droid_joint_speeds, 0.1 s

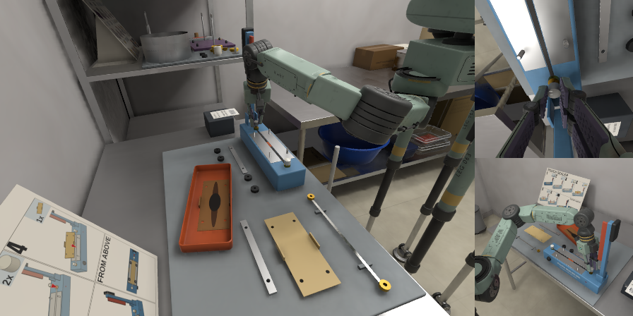R joints -49 104 75 106 63 84 -152, 686 -126 918, 1 -31 -95, 100 2 0, 17. Torso joints 561. Base. Camera 749 674 1281, 2 -84 -55, -100 2 -6

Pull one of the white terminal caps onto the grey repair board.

[0.01, 0.04, -0.04, -0.03, -0.04, 0.04, 0.00, 1.00, 0.000, 0.000, 0.000, 0.00]
